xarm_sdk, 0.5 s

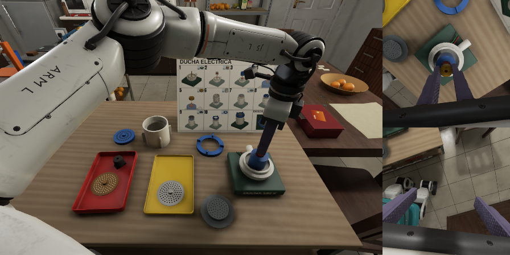R 301 -322 404, 0 0 -100, 0 -100 0, 128. L 545 11 140, 0 0 -100, 100 -7 0, 25. Base. Head 27 41. Camera 145 38 508, 67 34 -65, 45 -89 0
right.set_servo_cartesian([300.8, -321.7, 403.5, -180.0, 0.0, 0.0])
right.set_gripper_position(850)
left.set_servo_cartesian([545.0, 11.4, 140.1, -179.9, 0.3, 86.1])
left.set_gripper_position(167)
base.move(0.0, 0.0, 0.0)
head.move(26.9, 40.9)

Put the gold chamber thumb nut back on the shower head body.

right.set_servo_cartesian([300.9, -321.7, 403.4, -180.0, 0.0, 0.0])
left.set_servo_cartesian([544.9, 11.7, 127.4, -179.9, 0.3, 86.1])
left.set_gripper_position(0)
base.move(-0.1, 0.0, 0.0)
